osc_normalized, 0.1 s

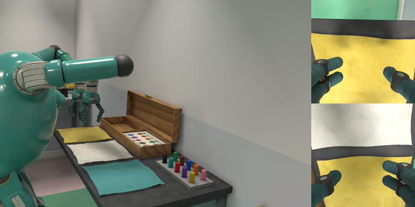R 324 7 122, -1 1 -100, -100 2 1, 57, tips 0 -39 145, 12 35 146, -12 35 146. L 323 232 103, -1 0 -100, 100 -3 -1, 56, tips 0 37 145, 12 -36 146, -12 -36 146. Base. Camera -88 -1377 508, 49 85 -19, 87 -48 6

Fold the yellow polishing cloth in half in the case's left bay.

[-0.004, 0.072, -0.025, 0.000, 0.000, 0.000, 0.18, 0.000, -0.023, 0.007, 0.000, 0.030, 0.009, 0.000, 0.030, 0.009, 0.000, 0.000, 0.000, 0.000, 0.000, 0.000, 0.12, 0.000, 0.000, 0.000, 0.000, 0.000, 0.000, 0.000, 0.000, 0.000, 0.000, 0.000, 0.000]
